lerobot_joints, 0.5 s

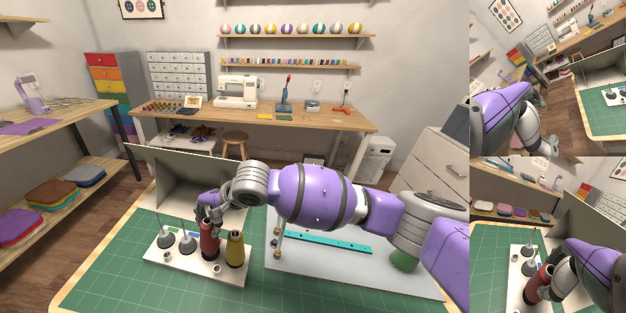R joints 87 37 -73 110 52 -63 45, 499 -10 134, -10 15 -98, 87 49 -1, 36, tips 15 20 124, 23 71 125, 6 72 125, -11 43 55. L joints 152 88 -84 108 92 -96 20, 401 418 441, 0 0 -100, -100 0 0, 40, tips 15 -9 116, 15 -84 116, 7 -43 74, -10 -40 66. Torso joints 436. Base. Camera 172 -17 560, 83 -16 -54, -19 -98 0
{"right_j1.pos": 87.5, "right_j2.pos": 37.3, "right_j3.pos": -73.2, "right_j4.pos": 109.8, "right_j5.pos": 51.9, "right_j6.pos": -62.7, "right_j7.pos": 45.3, "right_grip.pos": 38, "right_thumb_x.pos": 14.5, "right_thumb_y.pos": 20.2, "right_thumb_z.pos": 124.2, "right_index_x.pos": 23.4, "right_index_y.pos": 71.1, "right_index_z.pos": 125.1, "right_middle_x.pos": 6.3, "right_middle_y.pos": 71.7, "right_middle_z.pos": 125.1, "right_ring_x.pos": -10.8, "right_ring_y.pos": 43.3, "right_ring_z.pos": 55.4, "left_j1.pos": 152.1, "left_j2.pos": 88.5, "left_j3.pos": -83.9, "left_j4.pos": 108.4, "left_j5.pos": 91.9, "left_j6.pos": -95.5, "left_j7.pos": 20.1, "left_grip.pos": 41, "left_thumb_x.pos": 14.9, "left_thumb_y.pos": -9.4, "left_thumb_z.pos": 115.6, "left_index_x.pos": 15.0, "left_index_y.pos": -84.5, "left_index_z.pos": 116.2, "left_middle_x.pos": 6.6, "left_middle_y.pos": -43.4, "left_middle_z.pos": 74.2, "left_ring_x.pos": -10.3, "left_ring_y.pos": -40.0, "left_ring_z.pos": 65.9, "t1.pos": 436.3, "forward.pos": 0.0, "left.pos": 0.0, "turn_left.pos": 0.0}

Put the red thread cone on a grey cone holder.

{"right_j1.pos": 84.9, "right_j2.pos": 36.9, "right_j3.pos": -74.1, "right_j4.pos": 108.2, "right_j5.pos": 49.4, "right_j6.pos": -60.3, "right_j7.pos": 44.8, "right_grip.pos": 22, "right_thumb_x.pos": 16.4, "right_thumb_y.pos": 48.3, "right_thumb_z.pos": 116.2, "right_index_x.pos": 21.7, "right_index_y.pos": 56.9, "right_index_z.pos": 121.4, "right_middle_x.pos": 5.9, "right_middle_y.pos": 56.6, "right_middle_z.pos": 120.1, "right_ring_x.pos": -10.3, "right_ring_y.pos": 42.8, "right_ring_z.pos": 55.8, "left_j1.pos": 152.1, "left_j2.pos": 88.5, "left_j3.pos": -83.9, "left_j4.pos": 108.4, "left_j5.pos": 91.9, "left_j6.pos": -95.5, "left_j7.pos": 20.1, "left_grip.pos": 41, "left_thumb_x.pos": 15.2, "left_thumb_y.pos": -9.2, "left_thumb_z.pos": 115.0, "left_index_x.pos": 15.0, "left_index_y.pos": -84.6, "left_index_z.pos": 116.3, "left_middle_x.pos": 6.6, "left_middle_y.pos": -43.4, "left_middle_z.pos": 74.3, "left_ring_x.pos": -10.3, "left_ring_y.pos": -39.9, "left_ring_z.pos": 65.4, "t1.pos": 436.3, "forward.pos": 0.0, "left.pos": 0.0, "turn_left.pos": 0.0}
